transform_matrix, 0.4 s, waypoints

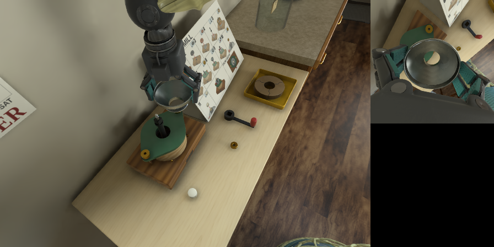R 803 -73 283, -1 -1 -100, -90 -43 1, 106. Camera 526 183 675, 41 -41 -82, -80 -58 -12
matrix: 0.432 -0.902 -0.009 0.803 -0.902 -0.432 -0.013 -0.073 0.008 0.014 -1.000 0.283; gripper: 0.106

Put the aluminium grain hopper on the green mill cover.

matrix: 0.543 -0.840 0.001 0.845 -0.840 -0.543 -0.008 -0.026 0.007 0.004 -1.000 0.267; gripper: 0.102
